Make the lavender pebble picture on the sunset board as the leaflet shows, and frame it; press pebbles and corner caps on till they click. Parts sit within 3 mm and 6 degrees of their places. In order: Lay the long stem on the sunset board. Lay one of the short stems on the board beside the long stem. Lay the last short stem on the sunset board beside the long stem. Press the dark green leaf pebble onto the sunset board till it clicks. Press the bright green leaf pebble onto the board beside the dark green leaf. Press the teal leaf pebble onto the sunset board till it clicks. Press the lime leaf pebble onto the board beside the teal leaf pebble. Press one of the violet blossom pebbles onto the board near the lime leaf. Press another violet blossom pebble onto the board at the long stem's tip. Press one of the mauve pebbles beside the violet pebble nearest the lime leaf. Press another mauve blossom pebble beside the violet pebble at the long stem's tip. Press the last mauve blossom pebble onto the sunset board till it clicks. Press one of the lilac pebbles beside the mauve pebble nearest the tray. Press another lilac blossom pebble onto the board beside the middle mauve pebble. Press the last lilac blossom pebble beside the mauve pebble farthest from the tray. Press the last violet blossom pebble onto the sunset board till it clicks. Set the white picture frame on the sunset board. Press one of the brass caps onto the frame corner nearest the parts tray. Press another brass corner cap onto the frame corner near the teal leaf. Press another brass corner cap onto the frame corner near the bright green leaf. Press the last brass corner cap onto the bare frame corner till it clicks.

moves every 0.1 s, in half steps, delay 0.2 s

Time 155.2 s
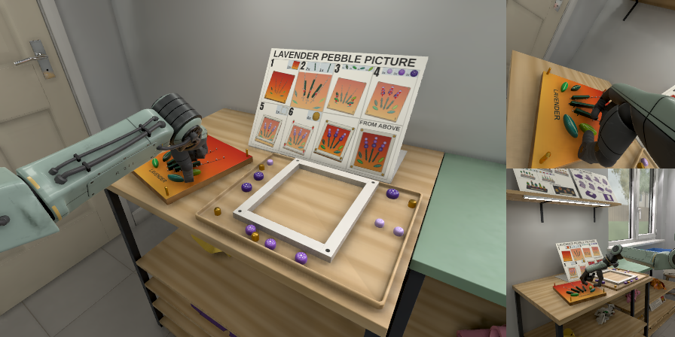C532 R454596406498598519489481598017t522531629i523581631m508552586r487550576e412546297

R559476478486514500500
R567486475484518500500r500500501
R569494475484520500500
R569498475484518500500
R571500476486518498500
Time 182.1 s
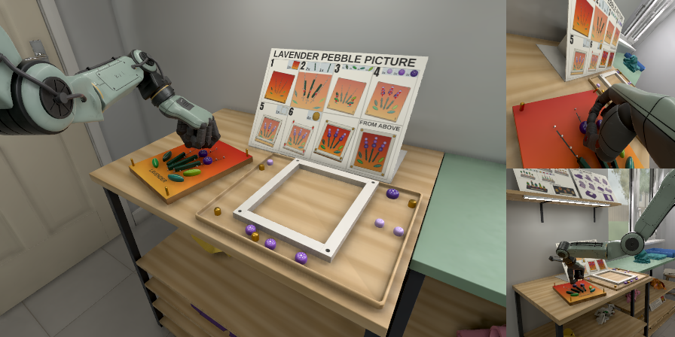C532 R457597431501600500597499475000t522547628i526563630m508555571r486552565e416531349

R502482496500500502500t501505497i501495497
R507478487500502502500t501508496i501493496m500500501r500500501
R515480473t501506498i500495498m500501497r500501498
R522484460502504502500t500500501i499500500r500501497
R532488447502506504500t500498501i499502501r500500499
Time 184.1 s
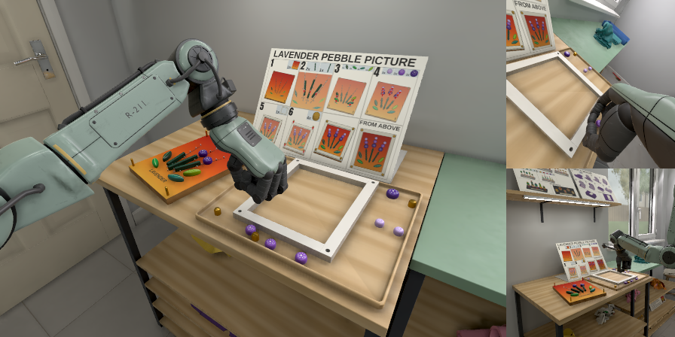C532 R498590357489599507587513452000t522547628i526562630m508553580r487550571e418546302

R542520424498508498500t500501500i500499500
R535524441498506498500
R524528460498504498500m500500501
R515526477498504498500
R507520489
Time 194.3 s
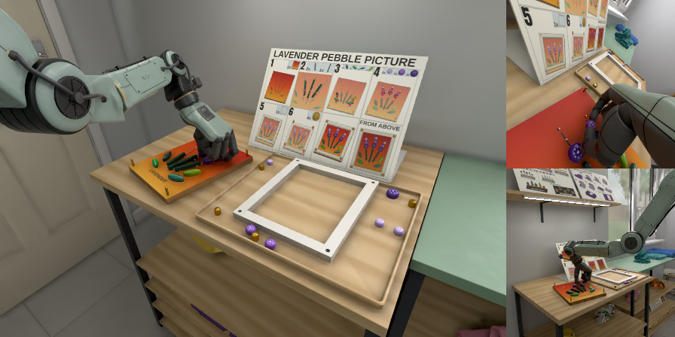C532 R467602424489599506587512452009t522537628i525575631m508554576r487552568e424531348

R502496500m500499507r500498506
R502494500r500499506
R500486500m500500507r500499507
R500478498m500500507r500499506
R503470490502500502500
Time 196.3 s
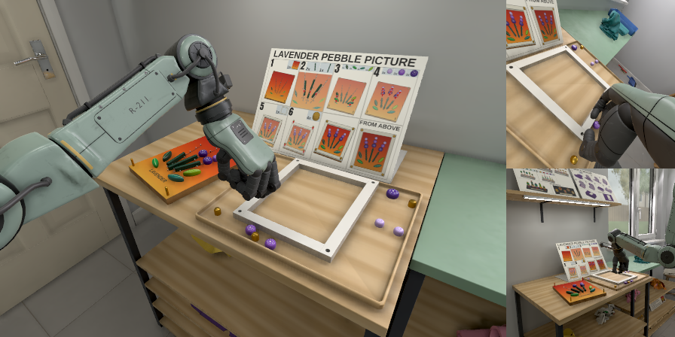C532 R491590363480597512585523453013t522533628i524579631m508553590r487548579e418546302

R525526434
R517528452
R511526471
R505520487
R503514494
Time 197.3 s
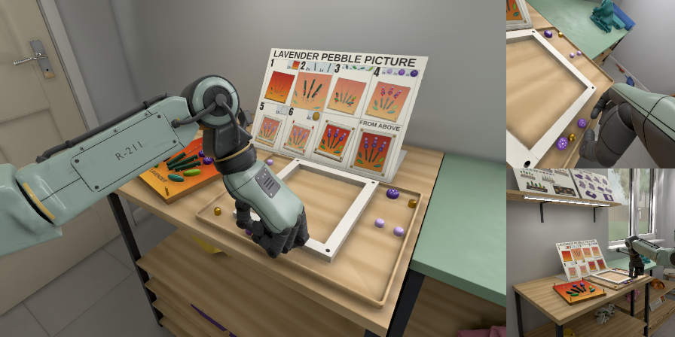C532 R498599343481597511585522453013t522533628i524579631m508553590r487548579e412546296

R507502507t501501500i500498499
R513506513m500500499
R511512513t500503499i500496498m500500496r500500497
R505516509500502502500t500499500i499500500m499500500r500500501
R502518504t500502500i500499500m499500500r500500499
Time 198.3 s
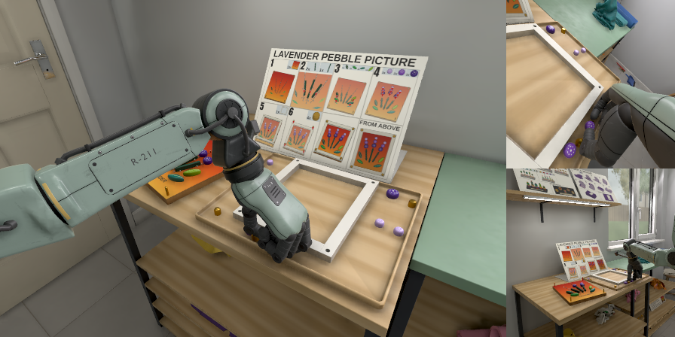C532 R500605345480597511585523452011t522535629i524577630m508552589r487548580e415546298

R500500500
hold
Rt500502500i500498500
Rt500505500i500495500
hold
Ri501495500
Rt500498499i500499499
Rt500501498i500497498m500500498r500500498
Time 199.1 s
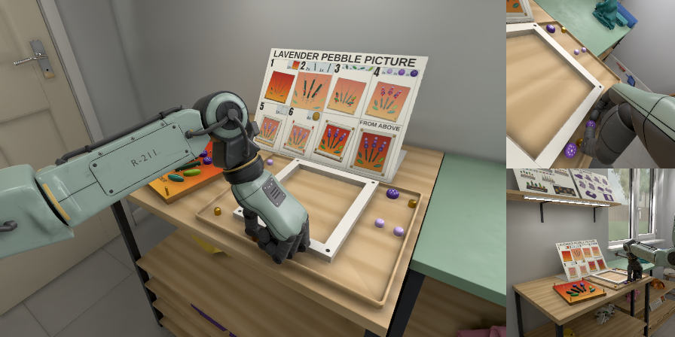C532 R500605345480597511585523452006t522538629i524574631m508552589r487548580e415546298

Ri500497498m500500496r500500496
R500498500t500503499
R500494500t501504499m500500496r500500496
R500486500i501497499m500500496r500500497
R500480500m500500496r500500497
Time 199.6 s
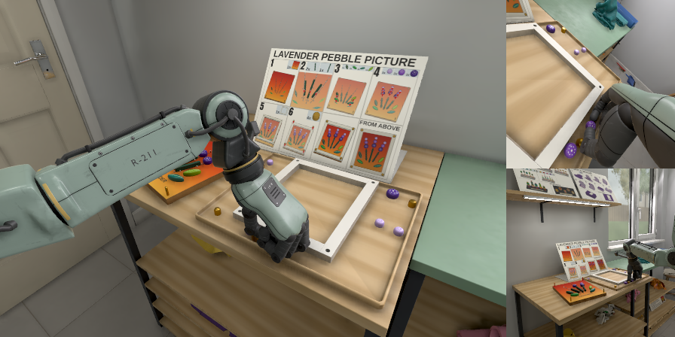C532 R500605345480597511585523452006t522537628i524573630m508553585r487548576e415546298

R500472502m500500496r500500497
R497464506
R492460519i500496499m500501497r500501498
R484458534
R476466556
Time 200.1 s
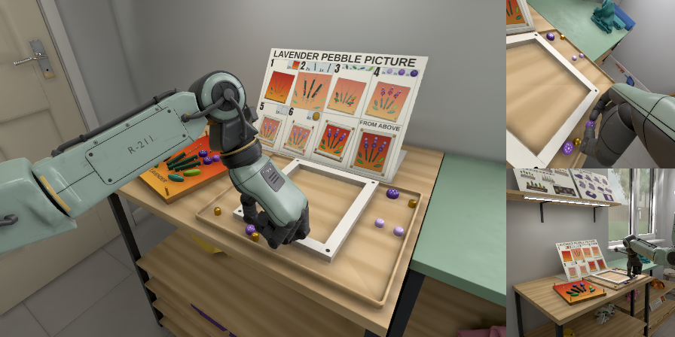C532 R500596347480597511585523452006t523538629i524573631m508553579r487549571e416546299

R467476577r500501498
R462482594
R457488602
R454492604
R454494606
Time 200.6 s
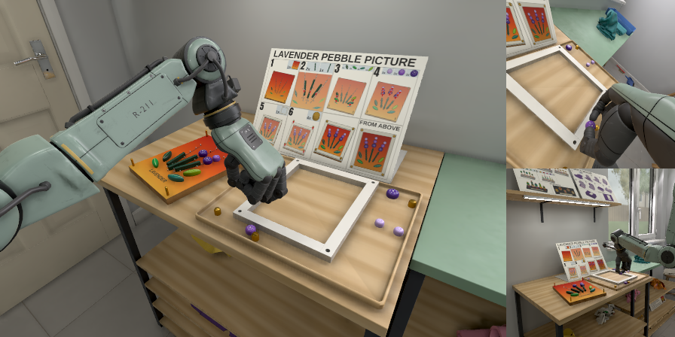C532 R490589369481598511585522452006t523538629i524573631m508554578r487550569e421545308

R454496606
R454498606
R456502606
R456504606
R456506604
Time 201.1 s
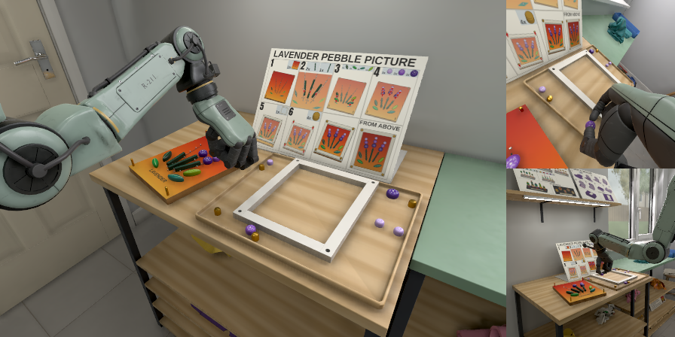C532 R478589399480598510585522452006t523538629i524573631m508554578r487550569e425540327

R457508602
R459510596
R462510586
R471512567
R478512552
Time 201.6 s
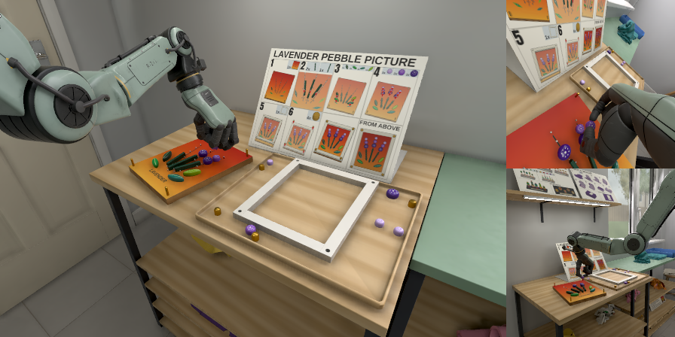C532 R466592426480597510585522452006t523538629i524573631m508554578r487550569e426530349

R486512535
R492510521
R495508511
R498504504
R500502502
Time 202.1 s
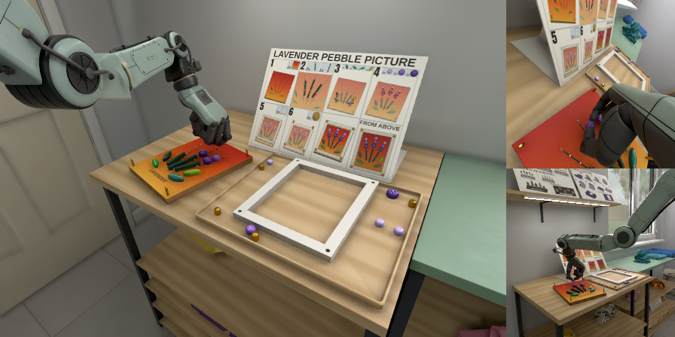C532 R462595436480597511585523452006t523538629i524573631m508554578r487550569e425524357

hold
hold
R500506500500500498500
R500512502
R498518502
R498520500
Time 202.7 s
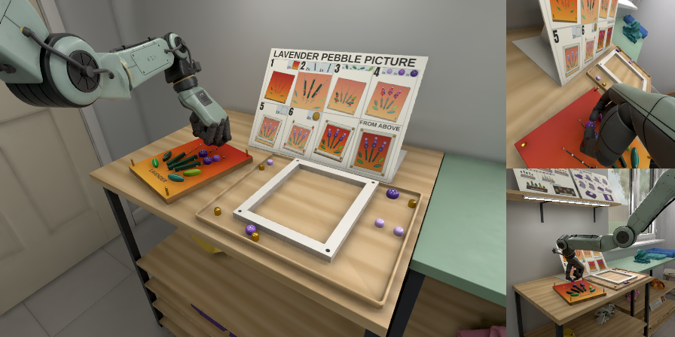C532 R462596436481597511585522452006t523538629i524573631m508554578r487550569e425524357

R500518500t499503499i501495498r500501500
R500514500
hold
hold
R500508500t501505498i501495498
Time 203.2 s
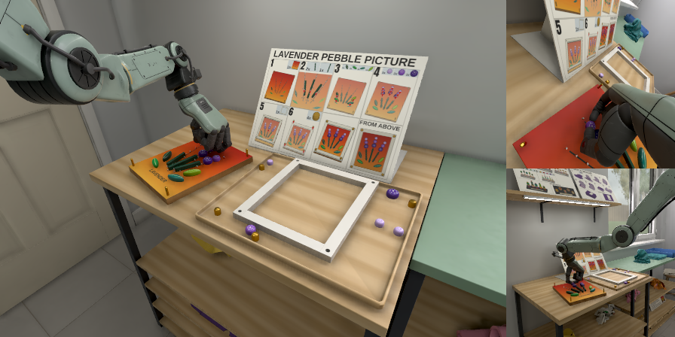C532 R462600436481598511585522452007t522537629i524572631m508554578r487551569e425523358

R500512500t501509496i501492496r500500501
R498518500t502511495i502490495r499500500
R498518500m500500499
R498522500m500500498r500500498
R498526502
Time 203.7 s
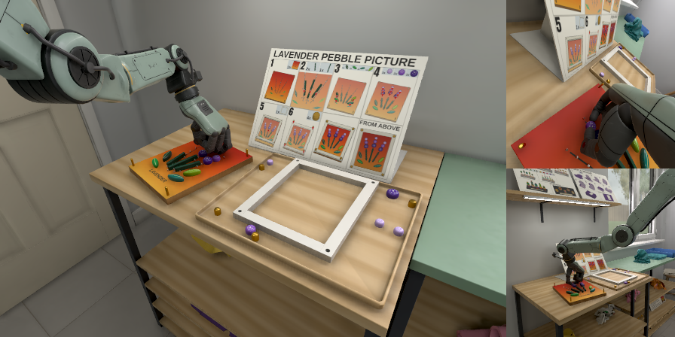C532 R462602436481597511585522452007t522537628i524572630m508554578r486551569e425523358

R498524502
R498522502
R498512502
R498502502
R498496502
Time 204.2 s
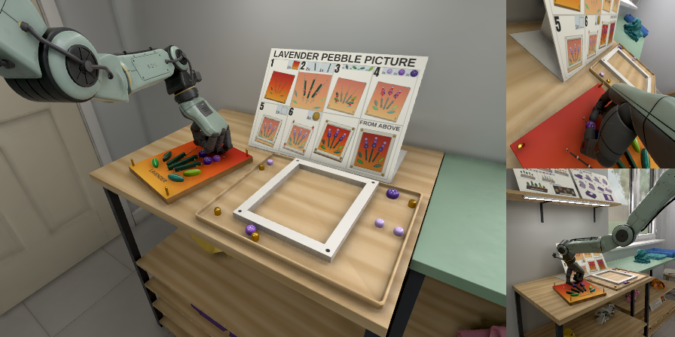C532 R462602436482598511585522452007t522537628i525572630m508554576r486551567e425523358

R498494502
R500492502
hold
hold
hold
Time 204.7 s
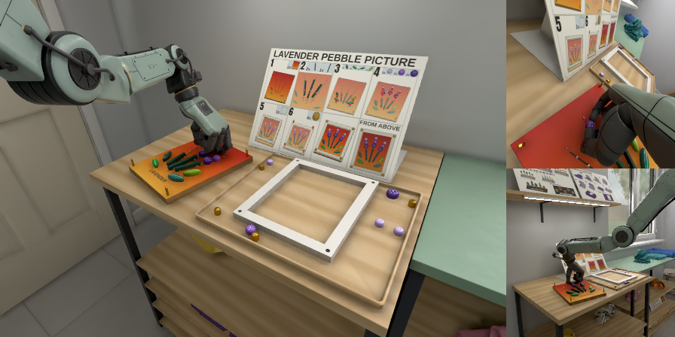C532 R462602436481598511585522452006t522538629i525572631m508554576r486551567e425524358

hold
R500498500t501508496i501492496
R500500500t500503499i500497499
Rt500499500i500501500
hold
Rt500498500i500501500
Rt500498500i500503500m500500502r500499502
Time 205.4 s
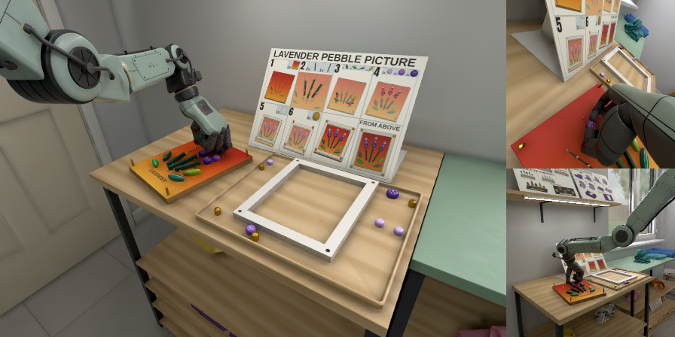C532 R462601436481597511585522452007t522537629i524573631m508554576r486551567e425523358

Rt500495500i499506500m500499507r500498506
Rt500497500m500500507r500499506
R500498500m500500507r500499507
R500494500500500498500m500500507r500499506
R500486500r500499505
R498480498498500498500
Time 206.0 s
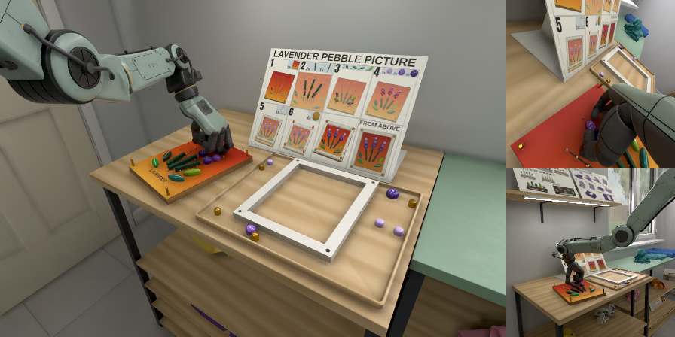C532 R462601436481597511585522452014t522533629i524579631m508553584r487549574e425523358

R501470490496500496500m500500501
R506464479497500494500
R515468455495500491500
R522474432493502489500
R527482414491504487500
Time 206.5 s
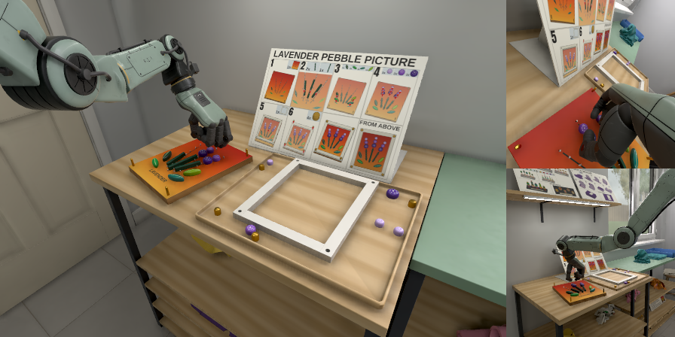C532 R462594434484598510586518452014t522533629i523579631m508553589r487548579e424526356

R531488403491504487500
R531494399492502485500
R531496399490502485500
R531498401490504485500
R531500399490504485500
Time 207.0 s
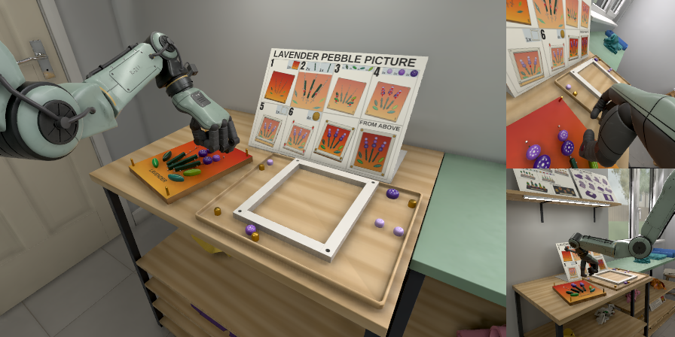C532 R471589407498600503586503449014t522533629i523579631m508553589r487548579e421539333

R533504399489504487500
R533506399489502487500
R533508399493502491500
R533510401496504496500
R533514405
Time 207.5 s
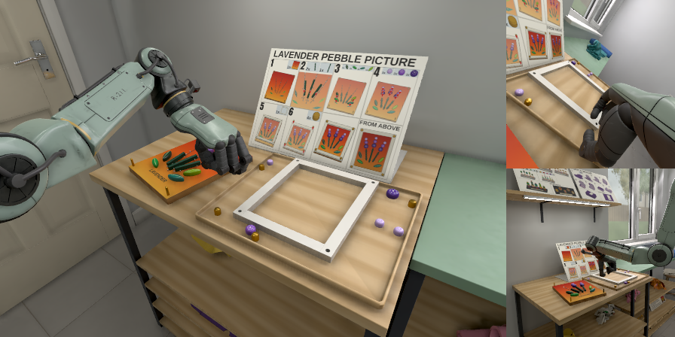C532 R480590379510599494584489447014t522533629i523579631m508553589r487548579e417545312

R527520414
R522526432500502500500
R515528451
R511526471498502498500
R506522485
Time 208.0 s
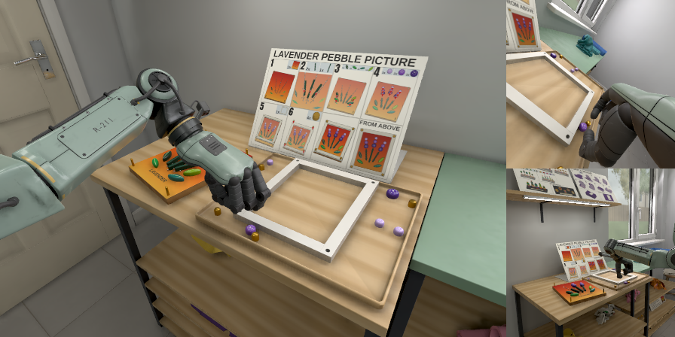C532 R488595356510599494583489446014t522533629i523579631m508553589r487548579e412546297

R503514494
R500508498
hold
R500502500
hold
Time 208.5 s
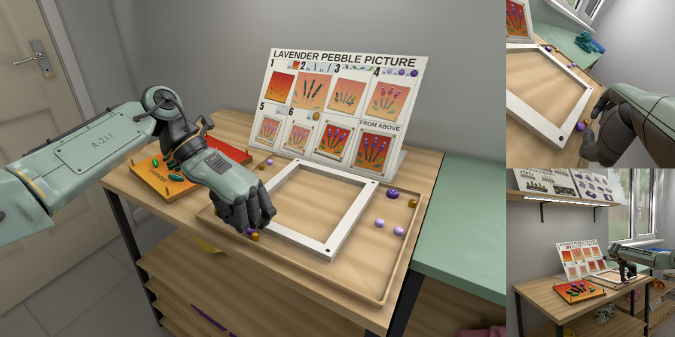C532 R489599353511599493583487445014t522533629i523579631m508553589r487548579e411546296

hold
hold
R505502507
R513506513502502500500
R511510511
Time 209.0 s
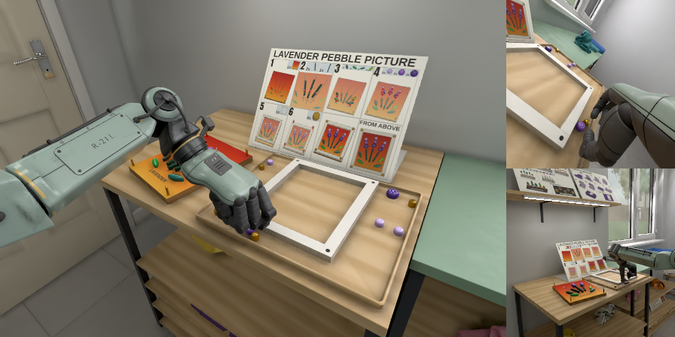C532 R489600353511599493583487445014t522533629i523579631m508553589r487548579e412546297

R505516507
R502520502
R500520500
R500516500500500500500
R500510500
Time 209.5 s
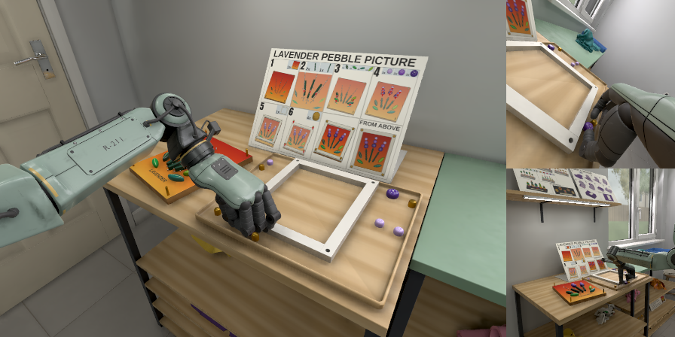C532 R491604355510599494582488444014t522533629i523579631m508553589r487548579e413546299

R502504500
R500502500
Ri500500499
hold
hold
Rt501502499i500498500
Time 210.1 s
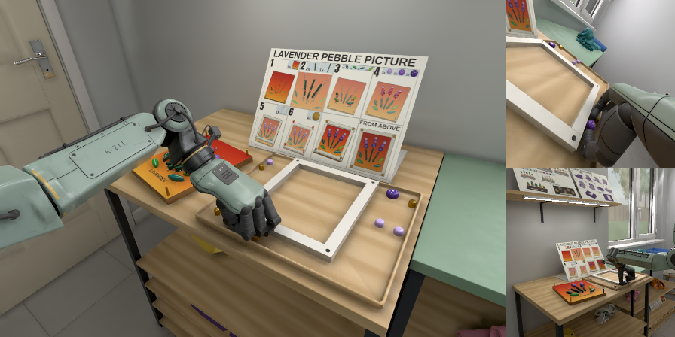C532 R491606355510599494582488444014t522533629i524579630m508553589r487548579e413546299

Rt500505499i500496500
Ri500496501
Rt500503500i500496500
Ri500495500
Rt500501500i500495500
Rt500498500i500499500
Rt500500499i500499499m500500499r500500499
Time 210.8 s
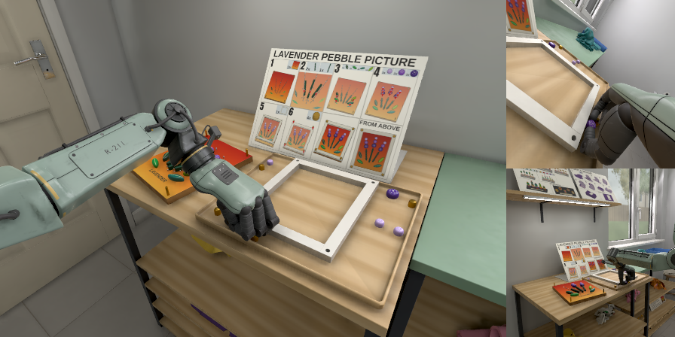C532 R491606355510599494582488444006t522538629i524574631m508553589r487548579e413546299

R500500500t501502498i501498498m500500496r500500496
R500496500t500501499
R500492500t500502500m500500496r500500496
R500486500m500500497r500501497
R500480500
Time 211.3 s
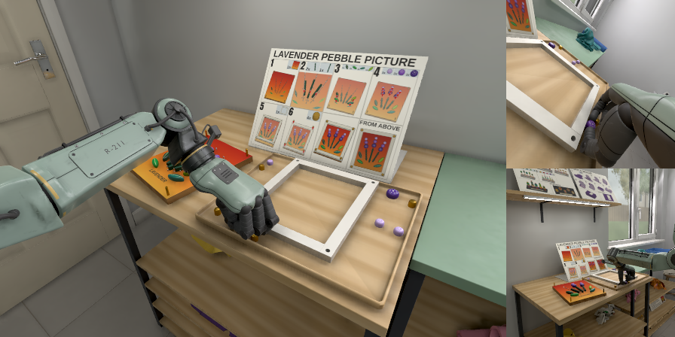C532 R491605355510599494582488444007t522537628i524572630m508553585r487548575e413546299

R500472502
R497466508
R492458519500496500500
R484456534500494500500i500497499m500500499
R474466557500490500500
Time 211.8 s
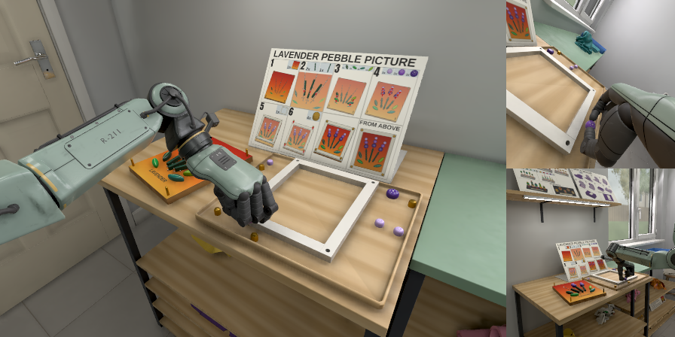C532 R491597356510599494582488445006t522537629i525572630m508553583r487549573e413546299

R463476576500486502500t501503499m500500498r500501499
R456484590498484502500m500500498r500501498
R453490599500484502500t501504498i501496499m500500497r500501498
R453492601502484500500r500500498
R453492601500482500500r500500498
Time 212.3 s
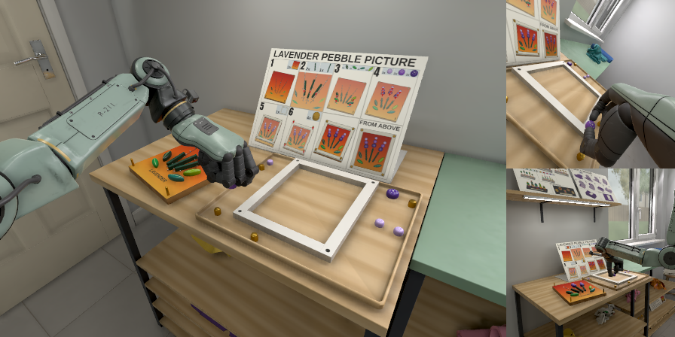C532 R481590376511599494589487455006t523537629i524572630m508553580r487550572e416546307

R453496601500482502500m500501499
R453500601502482502500
R453502601502482502500
R453504601502482502500
R453506601502482502500
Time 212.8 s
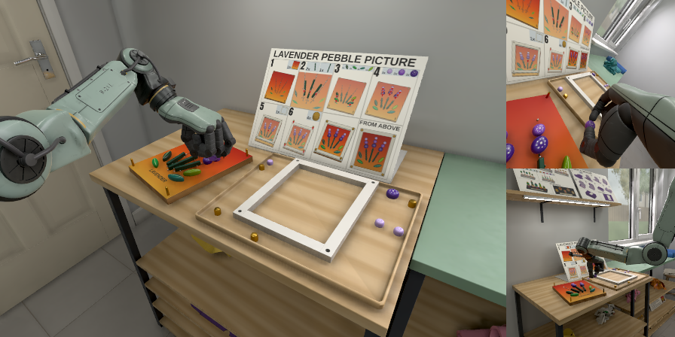C532 R467589408512599496595487472007t523537628i524572631m508554578r487550569e416540329

R453508599502482500500
R456510594502484500500
R461512582502486502500
R469514565502488502500
R476516550502490502500
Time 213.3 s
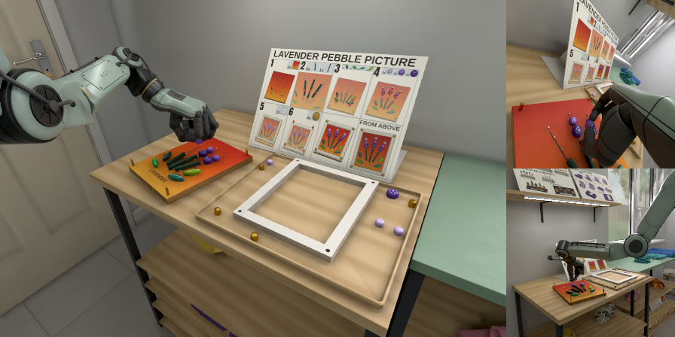C532 R454591434513599498598487487007t523537628i524572631m508554578r487550569e413531349

R486514533502492500500
R492510519
R497508510
R499506506
hold
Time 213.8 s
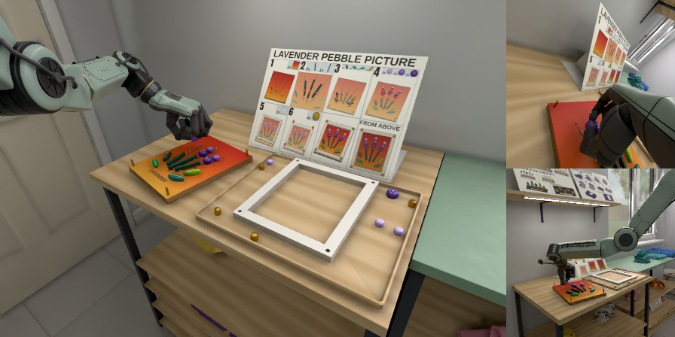C532 R450595442513599498599487493007t523537628i524572631m508554578r487550569e411526356

hold
hold
R500506498502498502500
R500514498
R500520500500500500500
R498522500
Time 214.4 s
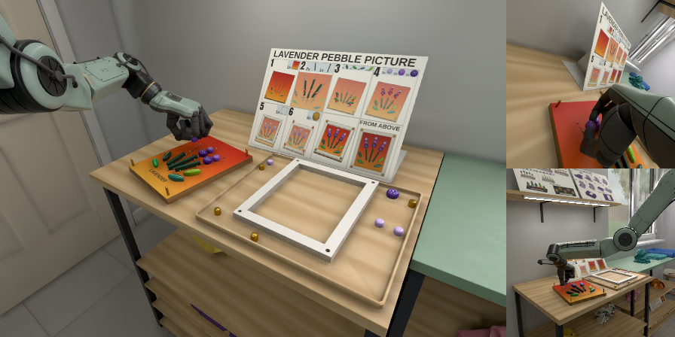C532 R450596443512599500599488493007t523537628i524572631m508554578r487550569e412526356

R498520500
R500514500
R500506500
R500502500
hold
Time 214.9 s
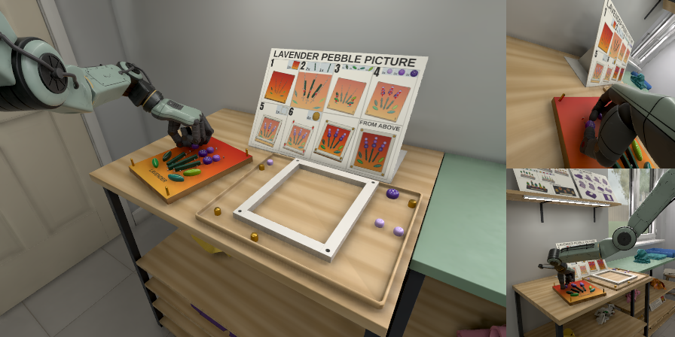C532 R450601443512599499599488493007t523537628i524572631m508554578r487550569e412525358

hold
R500504500t500506498i501493496
R500510500t500510496i501490494
R500516500i502489495m500500499r500501499
R500522498i502489495m500500498
R500526498r500501499
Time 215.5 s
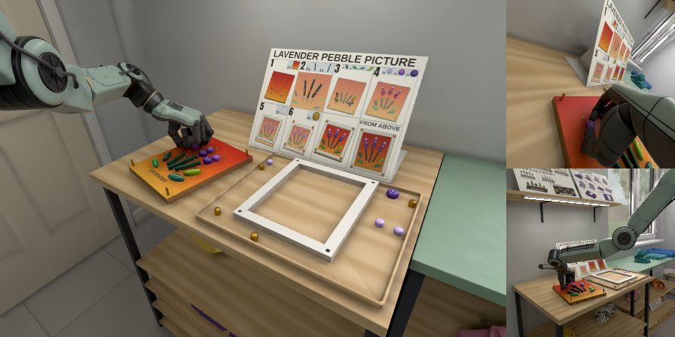C532 R450602443512599500599488493007t522537628i524572630m508554578r487550569e412525358

R500528500t501511496
R500528500
R500520498
R500510498
R500498498
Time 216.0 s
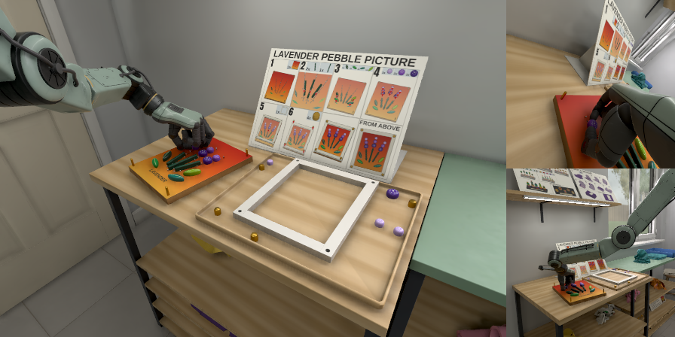C532 R450603443512599500599488493006t521538627i524573630m508554576r486552568e412524359

R500494498
R500490498
hold
R500492500
hold
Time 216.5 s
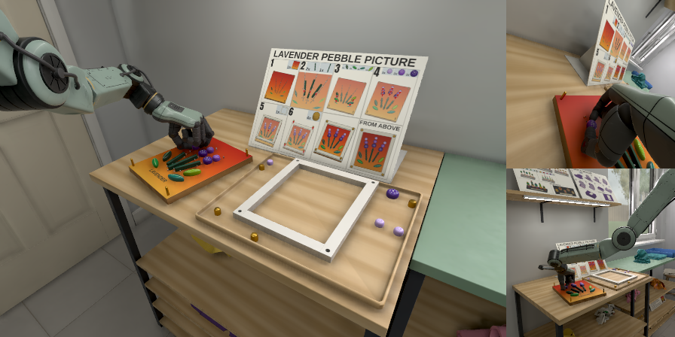C532 R450602443512599499599488493006t522538628i524572631m508554576r486552568e412525358

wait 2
R500496500t501505498i501495498
R500500500t501500500i500499500
Rt500499500i500501500
hold
Rt500499500i500501500
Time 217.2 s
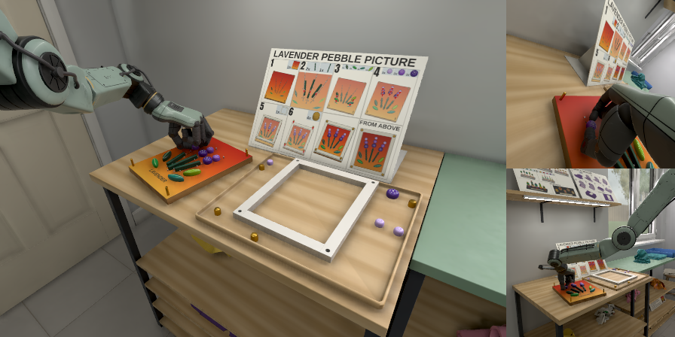C532 R450602443512599500599488493007t522537629i524572632m508554576r486552568e412525358

Rt500499500i500502500
R500498498t500495500i499506500m500500501r500500501
R500494498t500494500i499507499m500499506r500498505
R500486500500500504500t500497500i499504499m500500507r500499506
R502480498501500506500t501501500m500500507r500499507
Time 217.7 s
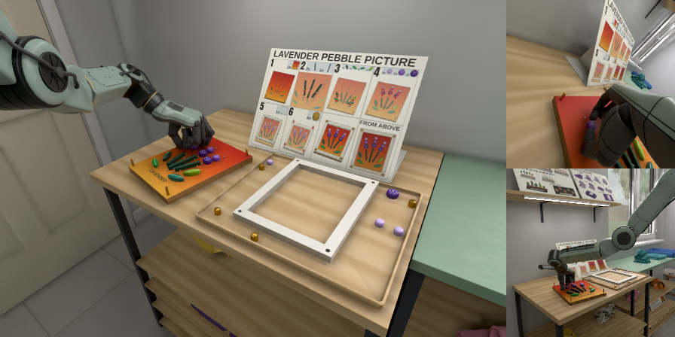C532 R450602443512599500599488493013t522533629i523577632m508554577r486552569e412525358

R511470495501500508500m500500507r500499506
R521464490501498510500t500502500m500499506r500498505
R544464481500494514500
R568472469500490516500
R583482463500490518500
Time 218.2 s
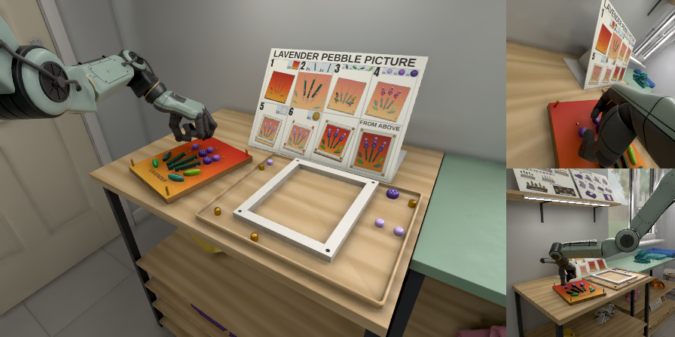C532 R453594441504600501600496495014t522533629i523580631m508552589r487549579e416529352

R587490461500488520500
R587496461500488520500
R587500461498488518500
R587500461498488516500
R587504461498488514500
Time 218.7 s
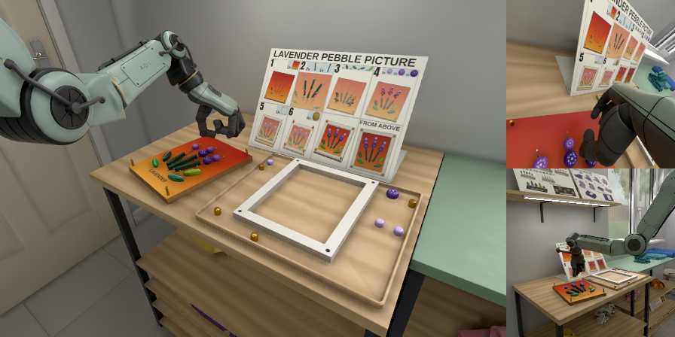C532 R476591431485599500599515506014t522533629i523580631m508552589r487548579e428533343

R585510463499490508500
R581516463500490502500
R564524469500492498500
R545528479500494498500
R528524487500496498500
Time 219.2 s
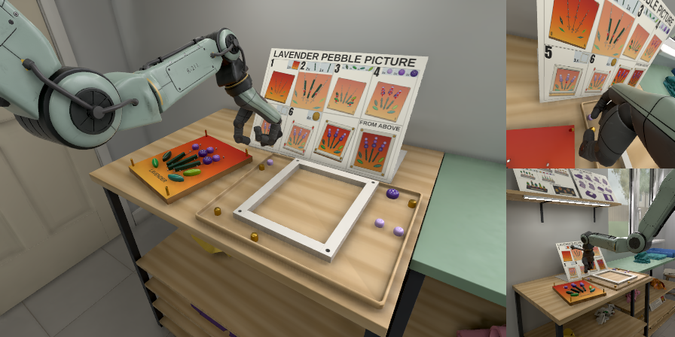C532 R498593420476597496596524516014t522533629i523580631m508552589r487548579e439532339

R515518494
R506514497
R502508498
R500504500
R498502500
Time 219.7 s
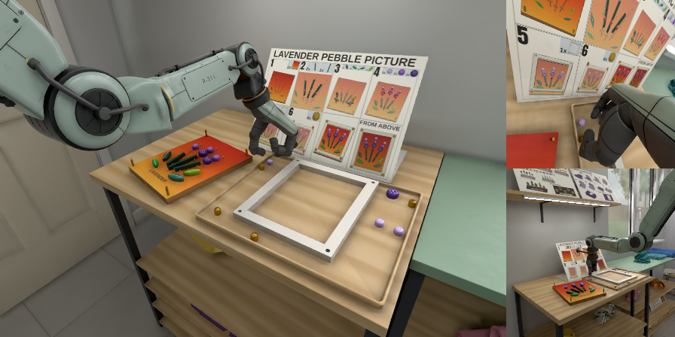C532 R504599417477597496595523519014t522533629i523580631m508552589r487548579e441532339

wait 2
R500500500
hold
R500500502t500501500i500498500
R501502510500506500500t500500499i500499500
R502506516500512498500t501502499i501497499m500500498r500500499
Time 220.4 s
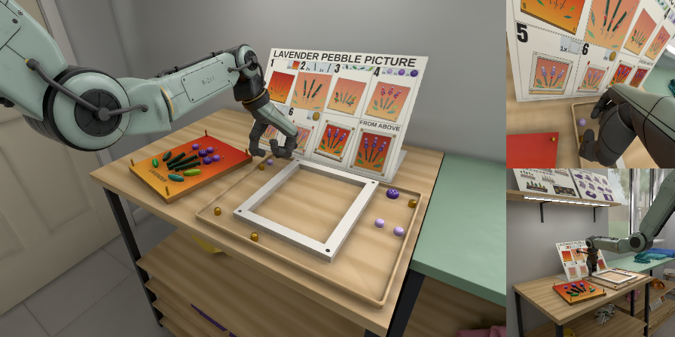C532 R504599417477597496596523519013t522534629i523579631m508552589r487548579e440532339

R502510516500512498500t500501500i500498500m499500500r500500501
R501514510500508500500t500499501i500499500
R502518504t500502499i500498499m500500499r500500499
R500520500t500501500i500499500m500500501r500500499
R500516500i500499500
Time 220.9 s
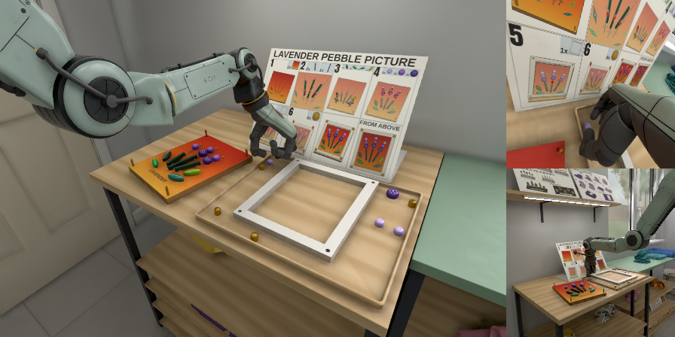C532 R504603421477597498597523511011t522535629i523577630m508552589r487548580e442529343

R500510500t500502499i500497499m500500499r500501498
R500504500t500501500i500501500m500501501r500500501
Ri500501500
hold
hold
